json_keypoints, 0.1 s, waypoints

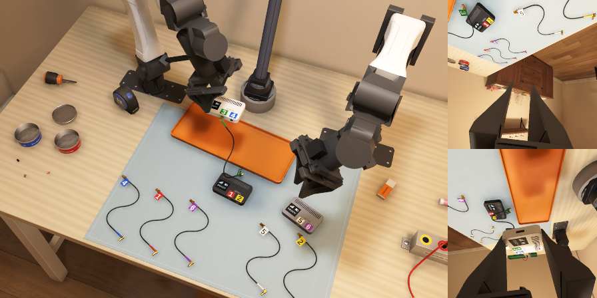R 193 -67 181, 7 48 -87, -100 6 -5, 57. L 377 202 232, 38 -57 -72, 85 53 2, 30. Camera 889 216 1070, -53 -19 -82, -35 94 1
{"right": {"points": [184.5, -124.6, 286.1, 231.8, -69.0, 183.2, 154.6, -64.4, 179.4]}, "left": {"points": [331.9, 270.8, 318.6, 398.8, 215.1, 232.2, 356.2, 188.5, 231.0]}}

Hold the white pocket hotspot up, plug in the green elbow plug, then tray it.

{"right": {"points": [153.8, -151.3, 196.2, 200.2, -106.8, 89.3, 133.2, -95.6, 86.5]}, "left": {"points": [320.8, 303.4, 323.7, 387.3, 265.9, 227.8, 349.7, 232.9, 227.6]}}
